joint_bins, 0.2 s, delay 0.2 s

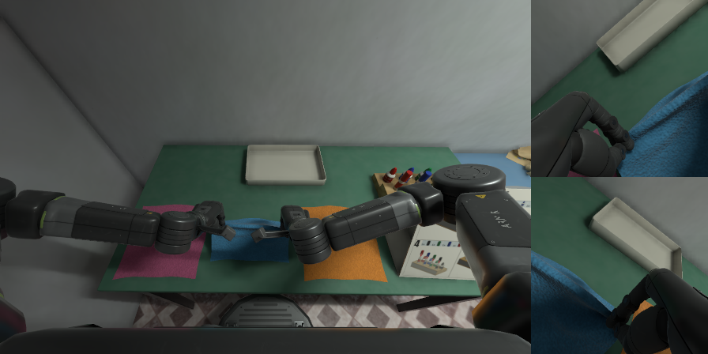R joints 68 31 -111 128 17 -86 111, 324 -57 88, 1 7 -100, 100 1 1, 0, tips 11 44 119, 21 42 123, 5 56 121, -10 43 56, -22 42 51. L joints 72 50 -115 131 13 -67 99, 336 141 89, 0 -7 -100, -99 13 -1, 0, tips 13 -44 119, 23 -43 123, 5 -57 122, -10 -43 56, -22 -42 51. Torso joints 393. Base. Head 0 52. Camera 66 1 678, 62 0 -79, 0 -100 0

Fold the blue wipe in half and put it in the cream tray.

133 128 133 133 136 124 126 0 128 128 128 128 128 128 128 128 128 128 128 128 128 128 128 137 129 128 133 136 126 127 0 128 128 128 128 128 128 128 128 128 128 128 128 128 128 128 129 128 128 128 128 128
